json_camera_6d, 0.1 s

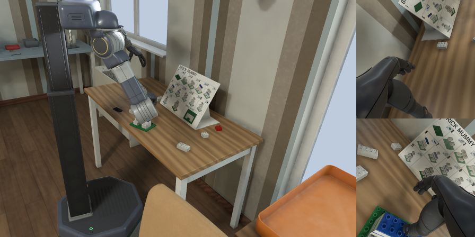R -176 -62 1537, 1 82 57, 56 -48 68, 75, tips 13 2 124, 23 93 126, 6 92 125, -10 40 66, -21 39 59. L -313 -398 1933, -6 88 46, -98 -14 15, 96, tips 15 12 123, 21 -106 124, 4 -106 125, -13 -107 122, -28 -104 102. Base. Camera 765, 6 -88 -46
{"right": {"position": [-0.176, -0.062, 1.537], "rotation": [-0.829, -0.317, 0.461, 0.560, -0.478, 0.677], "gripper": 0.075, "thumb": [0.013, 0.002, 0.124], "index": [0.023, 0.093, 0.126], "middle": [0.006, 0.092, 0.125], "ring": [-0.010, 0.040, 0.066], "little": [-0.021, 0.039, 0.059]}, "left": {"position": [-0.313, -0.398, 1.933], "rotation": [-0.194, 0.445, -0.874, -0.979, -0.139, 0.147], "gripper": 0.096, "thumb": [0.015, 0.012, 0.123], "index": [0.021, -0.106, 0.124], "middle": [0.004, -0.106, 0.125], "ring": [-0.013, -0.107, 0.122], "little": [-0.028, -0.104, 0.102]}, "base": [0.000, 0.000, 0.000]}

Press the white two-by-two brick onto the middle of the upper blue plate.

{"right": {"position": [-0.172, -0.042, 1.548], "rotation": [-0.823, -0.307, 0.478, 0.567, -0.510, 0.647], "gripper": 0.077, "thumb": [0.018, 0.001, 0.125], "index": [0.023, 0.093, 0.126], "middle": [0.006, 0.092, 0.125], "ring": [-0.010, 0.040, 0.067], "little": [-0.021, 0.039, 0.059]}, "left": {"position": [-0.312, -0.398, 1.934], "rotation": [-0.194, 0.443, -0.875, -0.979, -0.140, 0.147], "gripper": 0.096, "thumb": [0.015, 0.012, 0.123], "index": [0.021, -0.106, 0.124], "middle": [0.004, -0.106, 0.125], "ring": [-0.013, -0.107, 0.122], "little": [-0.028, -0.104, 0.102]}, "base": [0.000, 0.000, 0.000]}
